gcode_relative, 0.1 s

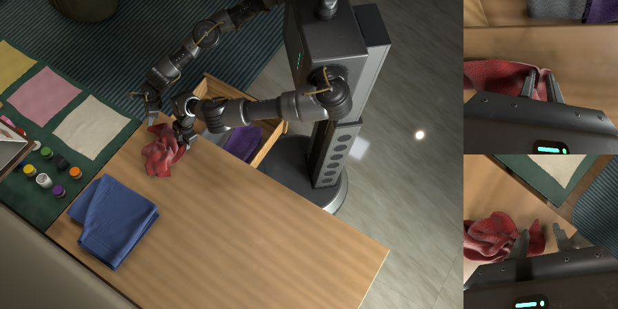R 702 -68 883, 27 3 -96, 13 -99 0, 47. L 565 45 816, 12 8 -99, -55 83 0, 23. Base. Camera 443 972 2482, -4 -45 -89, -99 13 -3

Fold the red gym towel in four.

T2 G91 G1 X0.2 Y-0.3 Z0.2 A0.0 B0.0 C0.0 S17.6
